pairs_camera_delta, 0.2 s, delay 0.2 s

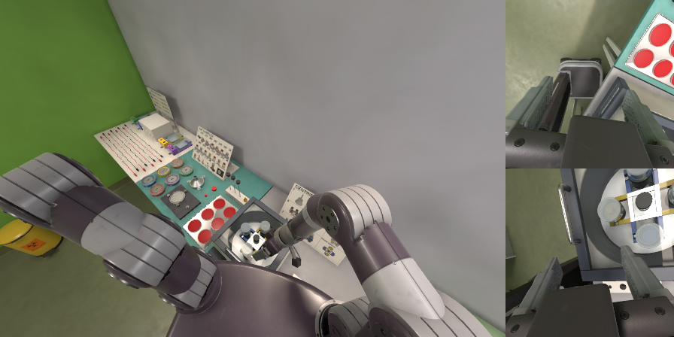R 41 328 683, -49 61 63, 61 -27 74, 80. L -424 306 624, -1 68 73, 43 -66 62, 94. Base. Camera 1847, 0 -68 -73

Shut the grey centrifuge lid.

R: position x=+47 y=-21 z=+1 rotation rx=+0.1 ry=+2.8 rz=-4.7 | L: position x=+0 y=+0 z=+0 rotation rx=+0.0 ry=-0.1 rz=+0.0 | base forward=+0 left=+0 turn_left=+0.0
